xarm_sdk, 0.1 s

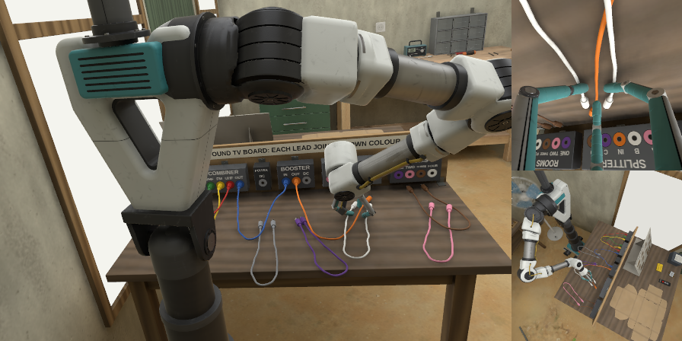R 530 -307 16, 57 -12 -82, 58 76 29, 28, tips 0 -22 197, 17 10 198, -17 10 199. Base. Camera -497 -338 616, 87 29 -40, 27 -96 -11
arm.set_servo_cartesian([529.7, -306.5, 16.1, 160.3, 29.9, 132.4])
arm.set_gripper_position(134)
arm.move_thumb(0.0, -21.8, 197.1)
arm.move_index(16.9, 9.6, 198.3)
arm.move_middle(-16.6, 9.8, 199.5)
base.move(0.0, 0.0, 0.0)

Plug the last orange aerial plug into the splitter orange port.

arm.set_servo_cartesian([535.3, -309.1, 20.3, 161.9, 28.7, 135.7])
arm.set_gripper_position(189)
arm.move_thumb(0.0, -30.9, 197.6)
arm.move_index(21.9, 12.6, 199.3)
arm.move_middle(-19.2, 11.0, 199.7)
base.move(-0.1, -0.1, 0.0)
